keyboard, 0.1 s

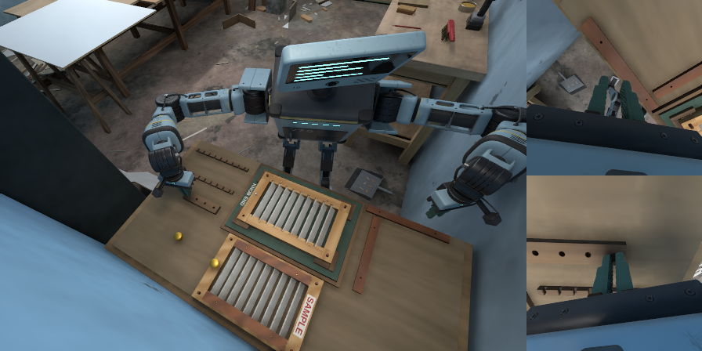R -341 764 443, 0 100 0, -98 0 21, 6. L 486 695 302, 0 100 0, -98 0 -19, 20. Base. Camera 1675, -5 83 55, 100 6 0

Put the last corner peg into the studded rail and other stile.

R> d2 r11 s1 x6
